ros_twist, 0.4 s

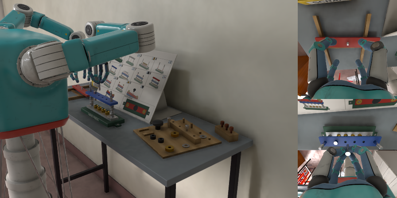R 354 17 163, 0 0 -100, -72 -69 0, 9, tips 0 -10 123, 12 0 123, 0 13 123, -11 0 123. L 438 364 87, 0 0 -100, 63 -77 0, 70, tips 0 42 124, 42 0 123, 0 -42 123, -42 0 124. Base. Camera -266 -1102 506, 59 74 -32, 78 -62 -1

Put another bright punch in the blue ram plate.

right_twist: {linear: {x: -0.005, y: 0.018, z: -0.014}, angular: {x: 0.00, y: 0.00, z: 0.00}}
right_gripper: {position: 0.000}
right_thumb: {thumb_x: 0.000, thumb_y: 0.000, thumb_z: 0.000}
right_index: {index_x: 0.000, index_y: 0.000, index_z: 0.000}
right_middle: {middle_x: 0.000, middle_y: 0.000, middle_z: 0.000}
right_ring: {ring_x: 0.000, ring_y: 0.000, ring_z: 0.000}
left_twist: {linear: {x: 0.000, y: 0.000, z: 0.000}, angular: {x: 0.00, y: 0.00, z: 0.00}}
left_gripper: {position: 0.070}
left_thumb: {thumb_x: 0.000, thumb_y: 0.000, thumb_z: 0.000}
left_index: {index_x: 0.000, index_y: 0.000, index_z: 0.000}
left_middle: {middle_x: 0.000, middle_y: 0.000, middle_z: 0.000}
left_ring: {ring_x: 0.000, ring_y: 0.000, ring_z: 0.000}
cmd_vel: {linear: {x: 0.000, y: 0.000}, angular: {z: 0.000}}
